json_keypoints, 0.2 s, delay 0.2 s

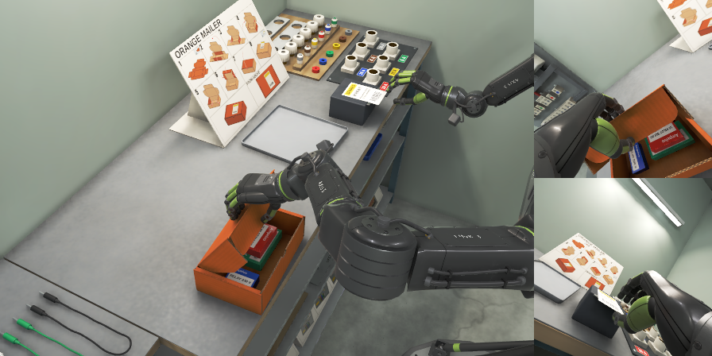R 481 -472 917, 81 -1 -58, 58 -1 81, 25, tips 15 27 124, 21 67 125, 4 67 125, -13 67 121, -27 70 109. L 585 189 985, 19 2 -98, -98 -5 -19, 40, tips 15 -21 124, 21 -76 125, 4 -77 125, -12 -75 122, -27 -74 109. Base. Camera 194 876 1797, 34 -66 -67, -89 -46 0
{"right": {"points": [383.4, -471.0, 987.4, 467.6, -471.6, 899.1, 493.9, -472.0, 935.5], "thumb": [15.0, 27.0, 124.3], "index": [21.1, 66.9, 125.2], "middle": [4.0, 66.9, 125.3], "ring": [-12.5, 67.4, 121.3], "little": [-27.1, 69.5, 109.3]}, "left": {"points": [562.3, 186.5, 1102.3, 555.5, 187.1, 978.8, 614.6, 190.4, 990.3], "thumb": [15.2, -20.9, 124.2], "index": [21.0, -75.9, 125.2], "middle": [3.9, -76.5, 124.9], "ring": [-12.4, -75.1, 121.5], "little": [-27.2, -73.6, 109.5]}, "base": [0.0, 0.0, 0.000]}

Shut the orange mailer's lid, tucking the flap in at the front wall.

{"right": {"points": [389.7, -470.4, 968.0, 481.0, -471.7, 886.9, 504.4, -472.2, 925.9], "thumb": [14.9, 27.0, 124.3], "index": [21.0, 66.7, 125.1], "middle": [3.9, 67.0, 125.3], "ring": [-12.6, 67.3, 121.3], "little": [-27.2, 70.2, 109.2]}, "left": {"points": [501.7, 182.3, 1055.8, 538.4, 184.7, 939.4, 578.3, 186.6, 960.8], "thumb": [15.5, -26.6, 123.7], "index": [20.9, -72.0, 124.6], "middle": [4.0, -75.0, 124.6], "ring": [-13.4, -75.1, 121.5]}, "base": [0.1, 0.1, 0.000]}
